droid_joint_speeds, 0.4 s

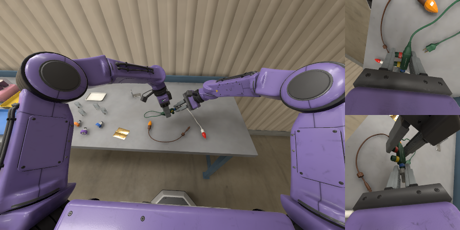R joints 126 8 23 84 51 -53 44, 565 0 112, 0 75 -66, 77 42 48, 17. L joints 127 5 31 77 9 -75 -23, 534 56 105, -20 -23 -95, 90 35 -27, 39. Torso joints 733. Camera 126 4 593, 63 3 -78, 5 -100 0

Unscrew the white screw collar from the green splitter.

[-0.60, 0.89, 0.75, 0.39, 0.03, 0.72, -2.20, 0.88, 0.00, 0.00, 0.00, 0.01, 0.00, 0.00, 0.00, 0.69, 0.000]
